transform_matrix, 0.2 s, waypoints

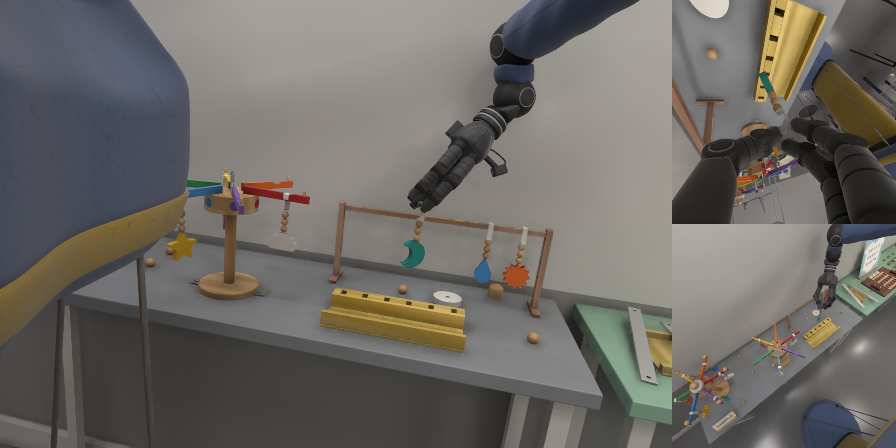R 699 -353 229, -42 54 -73, -91 -26 33, 3, tips 0 -13 176, 15 17 178, -15 7 176. Base. Camera -210 -390 404, 94 20 -26, 23 -97 9
matrix: 0.009 -0.906 -0.423 0.699 -0.803 -0.259 0.537 -0.353 -0.596 0.334 -0.730 0.229; gripper: 0.003; thumb: 0.000 -0.013 0.176; index: 0.015 0.017 0.178; middle: -0.015 0.007 0.176
base: 0.000 0.000 0.000

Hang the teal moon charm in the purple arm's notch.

matrix: 0.242 -0.789 -0.565 0.655 -0.768 -0.512 0.385 -0.315 -0.593 0.340 -0.730 0.235; gripper: 0.000; thumb: 0.000 -0.009 0.175; index: 0.015 0.010 0.175; middle: -0.015 0.006 0.176
base: 0.000 -0.001 0.000
